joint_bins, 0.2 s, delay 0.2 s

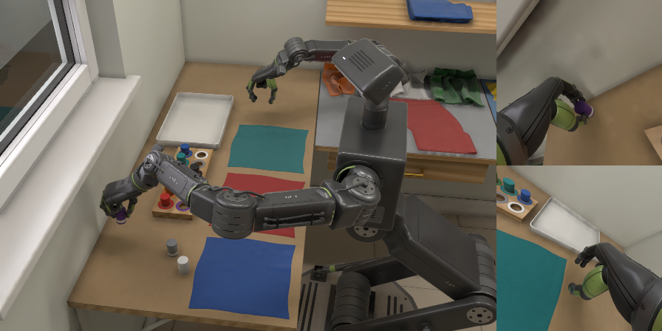R joints 100 91 -83 128 -105 76 -137, 396 -373 124, 1 0 -100, 100 -9 1, 43, tips 15 18 124, 24 76 125, 7 76 125, -10 40 66, -22 39 59. L joints 107 38 -111 80 64 -57 66, 664 242 95, 14 3 -99, -97 -20 -15, 21, tips 15 -25 125, 24 -63 125, 6 -60 125, -10 -42 57, -22 -41 51. Torso joints 223. Base. Camera 52 1250 1141, 19 -76 -62, -97 -23 -1

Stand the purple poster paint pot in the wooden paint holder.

128 128 128 128 128 128 128 116 128 128 128 128 128 128 128 128 128 128 128 128 128 128 128 132 136 130 151 130 132 120 17 128 128 128 128 128 128 128 128 128 128 128 128 128 128 128 128 128 128 128
